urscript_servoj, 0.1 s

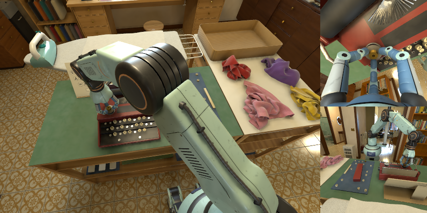R joints -40 45 70 -6 59 -165, 463 397 926, 0 -1 -100, -88 -47 1, 28, tips 0 -22 147, 20 11 146, -19 11 147. Torso joints 277. Base. Head -8 56. Camera 43 200 1515, 55 -8 -83, -14 -99 0
servoj([-0.6959, 0.7930, 1.2255, -0.1041, 1.0274, -2.8815])
rq_move(204)
set_thumb([0.000, -0.022, 0.147])
set_index([0.020, 0.011, 0.146])
set_middle([-0.019, 0.011, 0.147])
set_torso([0.277])
set_base([0.000, 0.000, 0.0000])
set_head([-0.1381, 0.9800])

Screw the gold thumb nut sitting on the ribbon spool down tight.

servoj([-0.6960, 0.7930, 1.2256, -0.1040, 1.0270, -2.8793])
rq_move(207)
set_thumb([0.000, -0.020, 0.147])
set_index([0.018, 0.010, 0.146])
set_middle([-0.017, 0.010, 0.147])
set_head([-0.1379, 0.9781])
